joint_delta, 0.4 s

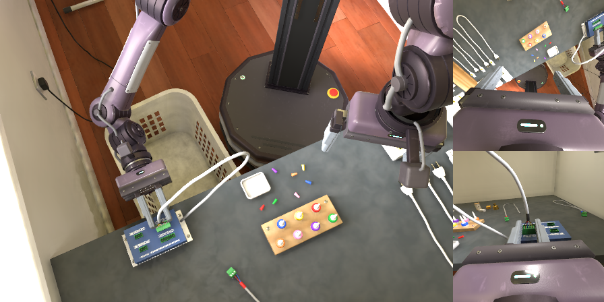R joints 33 17 21 17 -68 17 148, 652 -250 818, 81 59 0, 59 -81 0, 27. L joints 129 13 -124 81 -73 41 153, 539 90 1109, 0 0 -100, 0 -100 0, 110. Torso joints 748. Camera 791 -72 1652, -36 -8 -93, -20 98 0

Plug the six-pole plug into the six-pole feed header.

R420448598677493389551513 L505506505511498497506500
